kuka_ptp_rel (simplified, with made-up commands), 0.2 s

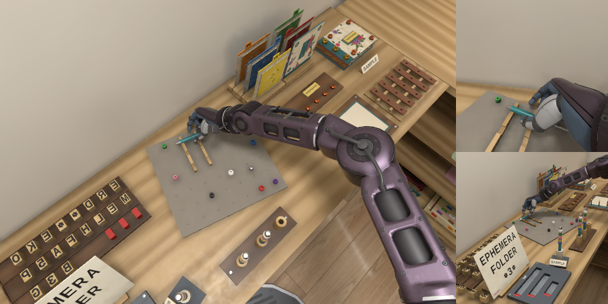R joints 86 19 -119 57 124 -15 26, 662 -2 37, -6 57 -82, 100 10 0, 14, tips 13 21 104, 13 58 105, 5 37 62, -8 34 56, -18 33 50. Torso joints 614. Camera 269 70 737, 39 -18 -90, -37 -93 3

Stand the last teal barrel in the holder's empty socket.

PTP_REL {A1 -2.52, A2 -0.37, A3 1.24, A4 -1.82, A5 -0.35, A6 0.49, A7 -1.17}
GRIP(13.5)
